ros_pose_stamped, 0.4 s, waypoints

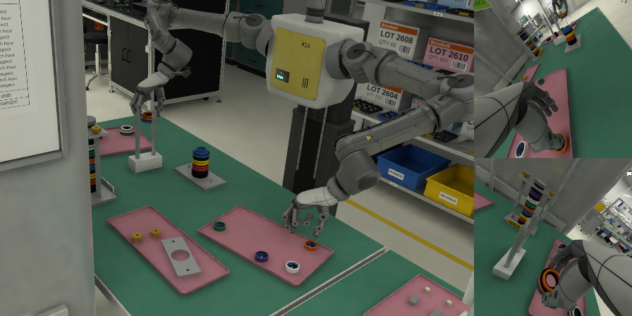R 534 -291 146, 1 0 -100, 96 -28 1, 46, tips 13 19 134, 26 81 135, 7 83 135, -11 46 60. L 539 413 48, 0 -1 -100, -51 86 -1, 44, tips 14 -20 134, 26 -81 135, 7 -80 135, -11 -44 71. Base. Camera 1483 1000 755, -67 -61 -43, -70 71 9
right_pose: {position: {x: 0.5342, y: -0.2908, z: 0.1460}, orientation: {x: 0.799, y: 0.601, z: 0.002, w: 0.003}}
right_gripper: {position: 0.0463}
right_thumb: {thumb_x: 0.0135, thumb_y: 0.0195, thumb_z: 0.1342}
right_index: {index_x: 0.0263, index_y: 0.0812, index_z: 0.1354}
right_middle: {middle_x: 0.0068, middle_y: 0.0828, middle_z: 0.1350}
right_ring: {ring_x: -0.0110, ring_y: 0.0462, ring_z: 0.0600}
left_pose: {position: {x: 0.5389, y: 0.4129, z: 0.0475}, orientation: {x: 0.265, y: -0.964, z: 0.004, w: 0.001}}
left_gripper: {position: 0.0439}
left_thumb: {thumb_x: 0.0136, thumb_y: -0.0204, thumb_z: 0.1343}
left_index: {index_x: 0.0262, index_y: -0.0807, index_z: 0.1353}
left_middle: {middle_x: 0.0066, middle_y: -0.0803, middle_z: 0.1353}
left_ring: {ring_x: -0.0106, ring_y: -0.0436, ring_z: 0.0710}
base: {forward: 0.0000, left: 0.0000, turn_left: 0.000}

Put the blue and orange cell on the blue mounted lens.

right_pose: {position: {x: 0.4757, y: -0.2117, z: 0.1658}, orientation: {x: 0.767, y: 0.641, z: 0.000, w: 0.000}}
right_gripper: {position: 0.0317}
right_thumb: {thumb_x: 0.0134, thumb_y: 0.0344, thumb_z: 0.1313}
right_index: {index_x: 0.0254, index_y: 0.0743, index_z: 0.1344}
right_middle: {middle_x: 0.0066, middle_y: 0.0751, middle_z: 0.1333}
right_ring: {ring_x: -0.0110, ring_y: 0.0461, ring_z: 0.0603}
left_pose: {position: {x: 0.5407, y: 0.4447, z: 0.0404}, orientation: {x: 0.259, y: -0.966, z: 0.001, w: 0.001}}
left_gripper: {position: 0.0440}
left_thumb: {thumb_x: 0.0139, thumb_y: -0.0204, thumb_z: 0.1343}
left_middle: {middle_x: 0.0066, middle_y: -0.0803, middle_z: 0.1347}
left_ring: {ring_x: -0.0107, ring_y: -0.0439, ring_z: 0.0702}
base: {forward: 0.0001, left: 0.0001, turn_left: 0.000}
